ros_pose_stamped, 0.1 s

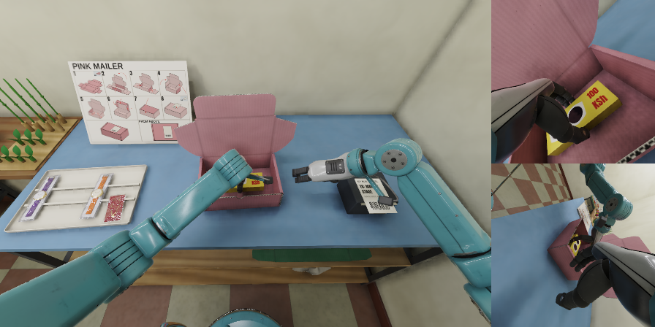R 493 -190 103, 44 3 -90, 1 100 4, 60, tips 15 9 124, 22 85 125, 4 84 126. L 538 21 29, 0 0 -100, -100 -7 0, 52, tips 15 -12 124, 21 -79 125, 4 -79 126. Base. Head 0 50. Camera 155 0 574, 64 0 -77, 0 -100 0
right_pose: {position: {x: 0.4931, y: -0.1904, z: 0.1030}, orientation: {x: 0.009, y: 0.974, z: 0.018, w: 0.226}}
right_gripper: {position: 0.0603}
right_thumb: {thumb_x: 0.0146, thumb_y: 0.0091, thumb_z: 0.1239}
right_index: {index_x: 0.0216, index_y: 0.0846, index_z: 0.1253}
right_middle: {middle_x: 0.0043, middle_y: 0.0843, middle_z: 0.1256}
left_pose: {position: {x: 0.5383, y: 0.0213, z: 0.0292}, orientation: {x: 0.732, y: -0.681, z: -0.001, w: 0.002}}
left_gripper: {position: 0.0520}
left_thumb: {thumb_x: 0.0151, thumb_y: -0.0119, thumb_z: 0.1245}
left_index: {index_x: 0.0214, index_y: -0.0787, index_z: 0.1253}
left_middle: {middle_x: 0.0037, middle_y: -0.0793, middle_z: 0.1258}
base: {forward: 0.0000, left: 0.0000, turn_left: 0.000}
head: {pan: 0.000, tilt: 0.871}

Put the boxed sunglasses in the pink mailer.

right_pose: {position: {x: 0.4931, y: -0.1905, z: 0.1029}, orientation: {x: 0.009, y: 0.974, z: 0.018, w: 0.226}}
right_gripper: {position: 0.0608}
right_thumb: {thumb_x: 0.0148, thumb_y: 0.0086, thumb_z: 0.1238}
right_index: {index_x: 0.0216, index_y: 0.0839, index_z: 0.1254}
right_middle: {middle_x: 0.0043, middle_y: 0.0846, middle_z: 0.1259}
left_pose: {position: {x: 0.5378, y: 0.0231, z: 0.0258}, orientation: {x: 0.733, y: -0.680, z: 0.000, w: 0.002}}
left_gripper: {position: 0.0373}
left_thumb: {thumb_x: 0.0164, thumb_y: -0.0292, thumb_z: 0.1226}
left_index: {index_x: 0.0210, index_y: -0.0679, index_z: 0.1246}
left_middle: {middle_x: 0.0038, middle_y: -0.0725, middle_z: 0.1246}
base: {forward: 0.0000, left: -0.0002, turn_left: -0.001}
head: {pan: 0.002, tilt: 0.870}
